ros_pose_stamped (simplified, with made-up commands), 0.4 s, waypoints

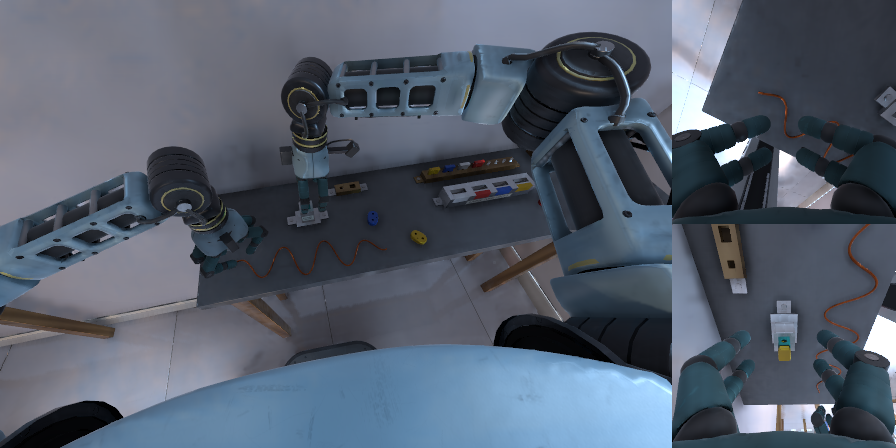R 462 -13 951, 0 8 -100, -100 -3 0, 69, tips 18 -43 131, 19 42 131, -19 42 131, -19 -42 131. L 359 152 908, 0 0 -100, 56 -83 0, 23, tips 19 20 109, 19 -20 109, -19 -20 109, -19 20 109. Base. Head -10 58. Camera 122 -9 1358, 52 -9 -85, -17 -98 0
right_pose: {position: {x: 0.4622, y: -0.0130, z: 0.9508}, orientation: {x: -0.716, y: 0.697, z: 0.029, w: 0.029}}
right_gripper: {position: 0.0689}
right_thumb: {thumb_x: 0.0185, thumb_y: -0.0429, thumb_z: 0.1310}
right_index: {index_x: 0.0186, index_y: 0.0423, index_z: 0.1310}
right_middle: {middle_x: -0.0186, middle_y: 0.0422, middle_z: 0.1312}
right_ring: {ring_x: -0.0186, ring_y: -0.0422, ring_z: 0.1312}
left_pose: {position: {x: 0.3588, y: 0.1515, z: 0.9078}, orientation: {x: -0.955, y: -0.296, z: 0.000, w: 0.002}}
left_gripper: {position: 0.0231}
left_thumb: {thumb_x: 0.0186, thumb_y: 0.0197, thumb_z: 0.1090}
left_index: {index_x: 0.0186, index_y: -0.0195, index_z: 0.1092}
left_middle: {middle_x: -0.0186, middle_y: -0.0195, middle_z: 0.1092}
left_ring: {ring_x: -0.0186, ring_y: 0.0200, ring_z: 0.1090}
base: {forward: 0.0000, left: 0.0000, turn_left: 0.000}
head: {pan: -0.174, tilt: 1.012}

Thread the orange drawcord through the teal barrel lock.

right_pose: {position: {x: 0.4628, y: -0.0518, z: 0.9139}, orientation: {x: -0.683, y: 0.664, z: 0.219, w: 0.210}}
right_gripper: {position: 0.0694}
right_thumb: {thumb_x: 0.0185, thumb_y: -0.0426, thumb_z: 0.1308}
right_index: {index_x: 0.0186, index_y: 0.0436, index_z: 0.1307}
right_middle: {middle_x: -0.0186, middle_y: 0.0424, middle_z: 0.1312}
right_ring: {ring_x: -0.0186, ring_y: -0.0424, ring_z: 0.1312}
left_pose: {position: {x: 0.3520, y: 0.1458, z: 0.8692}, orientation: {x: -0.944, y: -0.330, z: 0.001, w: 0.002}}
left_gripper: {position: 0.0234}
left_thumb: {thumb_x: 0.0186, thumb_y: 0.0199, thumb_z: 0.1090}
left_index: {index_x: 0.0186, index_y: -0.0198, index_z: 0.1093}
left_middle: {middle_x: -0.0186, middle_y: -0.0198, middle_z: 0.1093}
left_ring: {ring_x: -0.0186, ring_y: 0.0200, ring_z: 0.1092}
base: {forward: 0.0001, left: 0.0006, turn_left: 0.000}
head: {pan: -0.171, tilt: 1.011}
